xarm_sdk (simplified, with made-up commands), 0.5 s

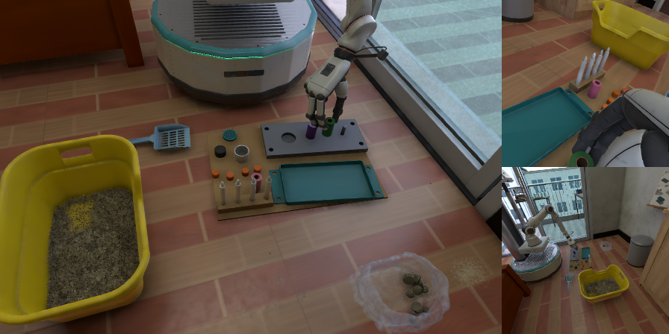R 531 250 139, 24 16 -96, 41 -91 -6, 25, tips 21 44 176, 34 91 179, 8 89 177, -14 61 80, -31 59 72. Base. Camera 1289 -137 895, -61 11 -78, 14 99 4
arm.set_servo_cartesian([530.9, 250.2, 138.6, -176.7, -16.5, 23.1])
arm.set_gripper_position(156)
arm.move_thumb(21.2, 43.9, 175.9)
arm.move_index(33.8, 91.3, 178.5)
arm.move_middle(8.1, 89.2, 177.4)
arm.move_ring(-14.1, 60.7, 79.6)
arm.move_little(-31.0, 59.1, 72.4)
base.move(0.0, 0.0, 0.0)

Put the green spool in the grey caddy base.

arm.set_servo_cartesian([492.9, 329.8, 135.3, -176.2, -16.5, 37.7])
arm.set_gripper_position(66)
arm.move_thumb(22.5, 56.5, 172.3)
arm.move_index(32.5, 83.3, 176.5)
arm.move_middle(8.1, 84.2, 175.6)
arm.move_ring(-14.7, 60.5, 79.6)
arm.move_little(-30.4, 59.1, 72.5)
base.move(0.1, 0.0, 0.0)
